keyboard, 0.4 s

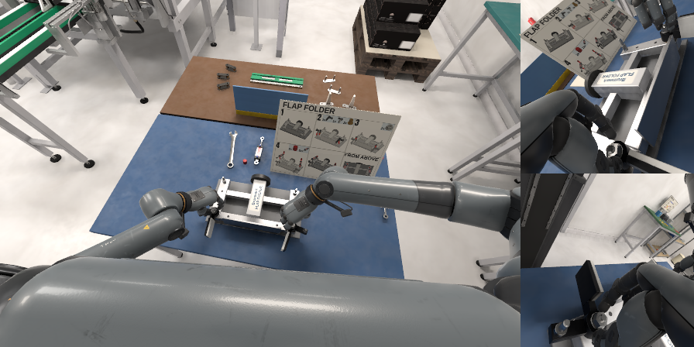R 110 693 207, -5 100 0, -89 -5 -45, 11, tips 16 28 124, 25 66 125, 6 44 75, -13 40 66. L -164 692 255, 5 100 2, -75 5 -66, 11, tips 16 -27 123, 25 -65 125, 6 -44 74, -13 -40 66. Base. Head 4 60. Camera 778, 0 87 50, 100 0 0

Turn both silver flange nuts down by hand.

R> a1 q4 x1 L> a3 q4 x1
